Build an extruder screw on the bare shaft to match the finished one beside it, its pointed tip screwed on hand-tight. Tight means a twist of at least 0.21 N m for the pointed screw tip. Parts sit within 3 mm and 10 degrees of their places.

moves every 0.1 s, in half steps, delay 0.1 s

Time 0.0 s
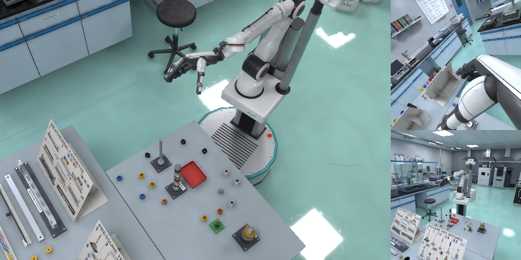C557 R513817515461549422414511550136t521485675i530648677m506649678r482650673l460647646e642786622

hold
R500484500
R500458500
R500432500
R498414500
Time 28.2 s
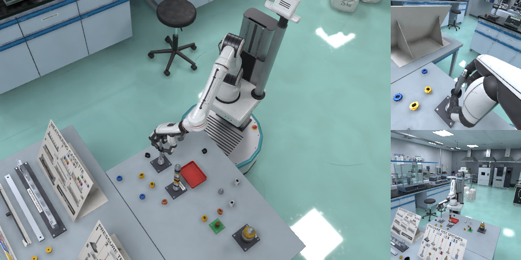C557 R489917483482592466414502551013t524542654i525588656m509564589r486561579l469559572e570817577

R500580502
R500564502t500506498i501494498
R500544502t500502499i500498499
R500530502t500499500i500501500
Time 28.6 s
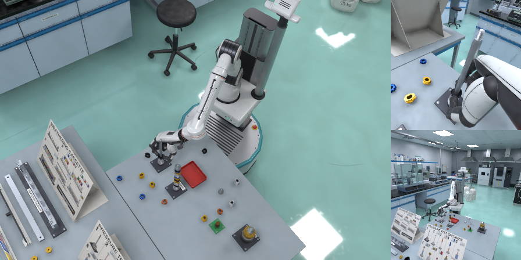C557 R489934483482592466414502551013t524542654i525588656m509564589r486561579l469559572e567820571

R501514504t500499500i500501500
Rt500498500i500502500
Rt500497500i500502500
Rt500494500i499507500m500499502r500499502l500499502
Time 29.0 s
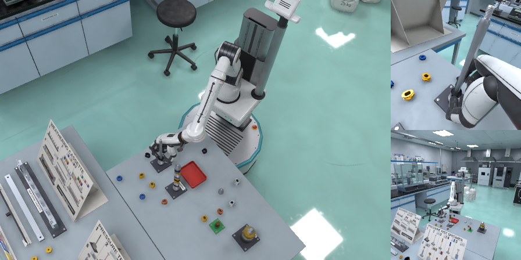C557 R489937483482592466414502551015t524540654i525590657m509564589r486561579l469559572e566821571

Rt500493500i499509499m500499508r500500505
Rt499496500i499507500m500499508r500499506l501497507
Rm500500509r500495507l501499504
R501496504m499499508r500497508l501498508
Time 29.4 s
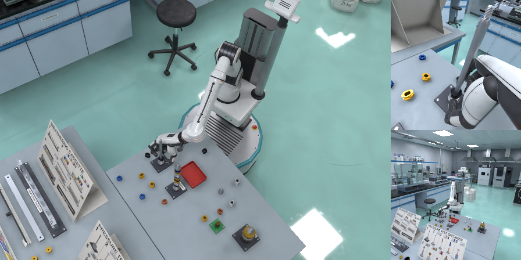C557 R489937483482592466414502551026t524534654i524599656m509563596r486561584l469557576e566821571

R514490521m499499507
R533482539r500500503l501498504
R563480538500496500500r500500502l501500502
R586482524500492500500
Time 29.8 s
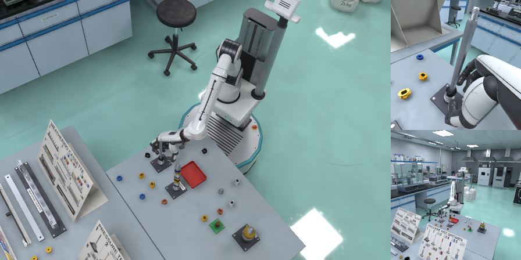C557 R492935487482592466414502551026t523534654i524599656m508562605r486557592l470555583e569818575

R597490500500490500500
R601496483502490500500
R601500475502488500500
R600498473500488498500
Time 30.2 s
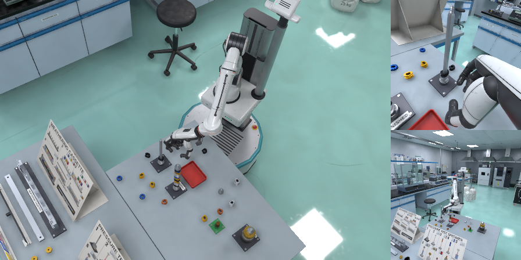C557 R515932487483592465410500544026t523534654i524599656m508562605r486557593l470555584e578815582

R601498475500488498500
R601500475500488498500
R602500472501486498500
R600498473501488498500
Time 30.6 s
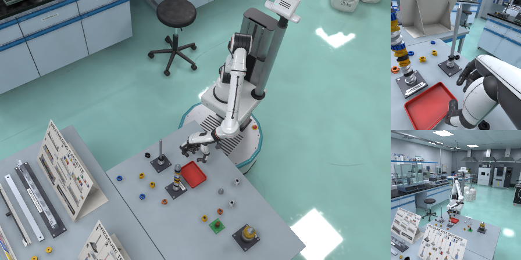C557 R537932481485592463407500537026t523534654i524599656m508562605r486557593l470555584e583815581

R600498473500488498500
R600500473500486498500
R600498473500486498500
R601498475499488496500
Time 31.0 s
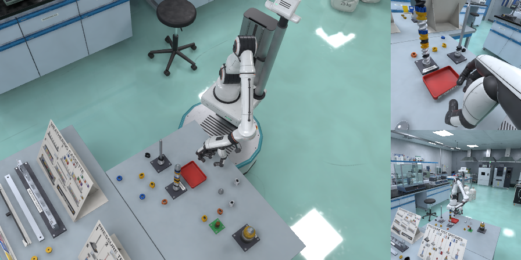C557 R556932476488592462404499529026t523534654i524599656m508562605r486557593l470555584e587816579

R600498473499488496500
R600500473500488498500
R598510471500488498500
R589520469500488498500
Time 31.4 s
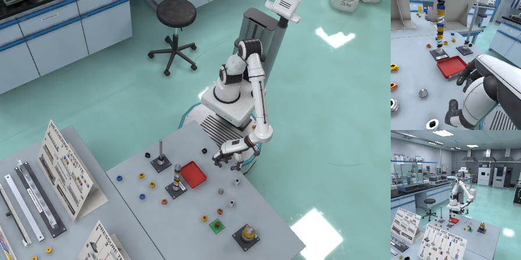C557 R578931470491592461402499522026t523534654i524599656m508562605r486557593l470555584e593818575

R561532472500490498500
R532536480
R512524489
hold
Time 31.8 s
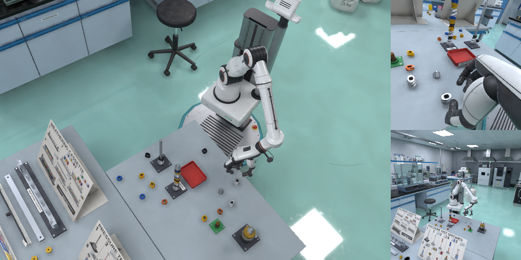C557 R592939464493592461401499516026t523534654i524599656m508562605r486557593l470555584e599822567

hold
hold
R498522490t501501500
R497542480t501504500i500497500
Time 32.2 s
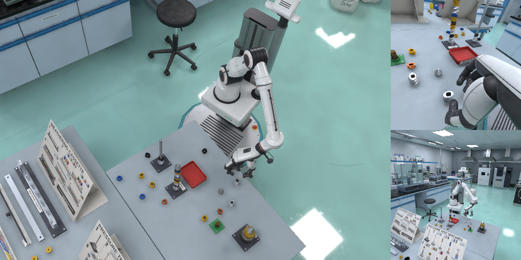C557 R592939463494592461401500516026t523534654i524599656m508562605r486557593l470555584e599822567

R497548478t501506500i501495500
R496536483i501495500
R496520493i500495500
R500506500t500502500i500495500
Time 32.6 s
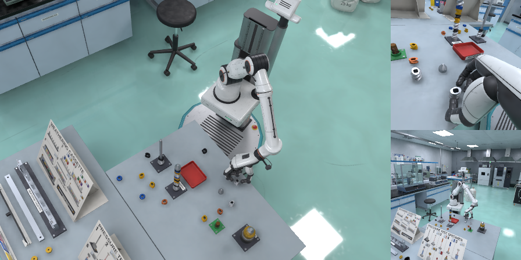C557 R592948459494592461401500516018t524539654i524595657m508562605r486557593l470555584e601827560

R500498502i500495500
Rt500502500i501495500
Rt500503500i501494500
Rt500499500i500499499
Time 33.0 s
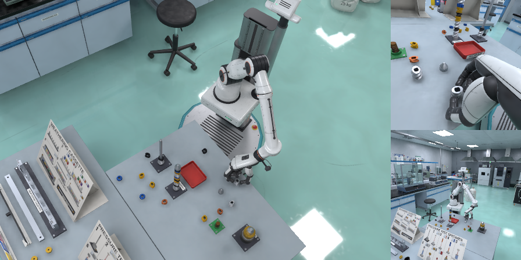C557 R592949459494592461401500516014t524541654i525590657m508562605r486557593l470555584e601827560

Rt500502499i500497498m500500499r500500499l500500499
Rt501505498i501494497m500500496r500500496l500500496
R499494502t501508497i501492496m500500495l501500496
R497468503i501493497m500500495r500500496l501501496
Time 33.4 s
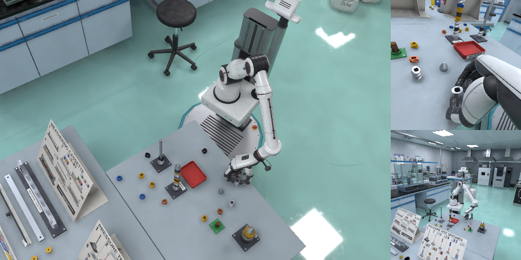C557 R592949459494592461401500516012t524541654i525588656m509562602r486557591l470555582e601827560

R491440504500498500500t501509497i501492497m500500496r500500496l501501496
R470420512m500500496r500500496
R446418522500498500500t501508498m500500496r499501496l500501497
R428422526500496500500m500500496r499501496l500501497
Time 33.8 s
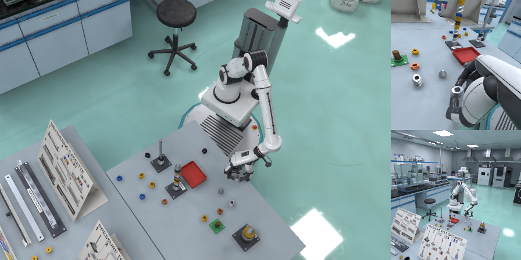C557 R589938460494592461401500515011t524542654i525588656m509562597r486557586l470556578e598823566

R419430529500496500500m501500496r500501496l500501497
R413434532500496500500m501501496r500501497l500501497
R415436532500496502500
R415436532499496502500m500502498r499502498l500501498
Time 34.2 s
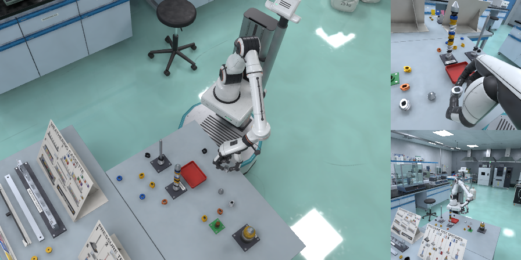C557 R570921466497592460401501510012t525542654i525588656m510563591r486558581l469558573e587814584

R413436532499496502500
R411438533500496502500
R411440533500498502500
R409444533500498502500
